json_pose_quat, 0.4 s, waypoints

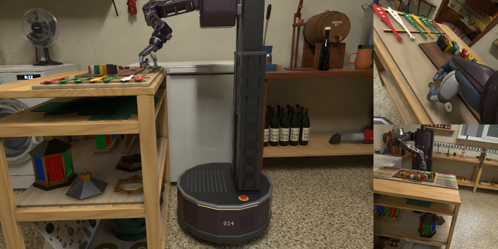R 358 129 860, -8 15 -98, 88 47 0, 7, tips 14 20 90, 16 43 92, 5 36 62, -9 34 55, -18 33 50. Base. Camera 141 1358 944, 4 -96 -27, -100 -4 -2
{"arm": {"position": [0.358, 0.129, 0.860], "rotation": [0.074, -0.512, -0.854, -0.046], "gripper": 0.007, "thumb": [0.014, 0.020, 0.090], "index": [0.016, 0.043, 0.092], "middle": [0.005, 0.036, 0.062], "ring": [-0.009, 0.034, 0.055], "little": [-0.018, 0.033, 0.050]}, "base": [0.000, 0.000, 0.000]}

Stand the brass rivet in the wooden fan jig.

{"arm": {"rotation": [0.073, -0.512, -0.854, -0.046], "gripper": 0.000, "thumb": [0.014, 0.028, 0.091], "index": [0.016, 0.042, 0.092], "middle": [0.005, 0.036, 0.063], "ring": [-0.009, 0.034, 0.056]}}
